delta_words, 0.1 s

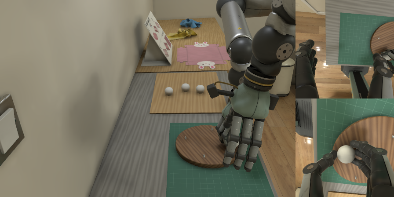R 253 570 772, -2 100 0, -98 -1 -19, 36, tips 0 -24 145, 23 20 146, 0 29 147, -23 21 146. L 170 392 529, -25 97 4, 11 -1 99, 126, tips 0 76 145, 23 -74 147, 0 -74 147, -23 -74 147. Base. Camera 617, -3 45 89, 100 7 0

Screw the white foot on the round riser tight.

R right 5 down 2 near 1 ccw 2 tipright 1 close 14t500508498i500498499m500488497r500498499 L right 0 B500500500
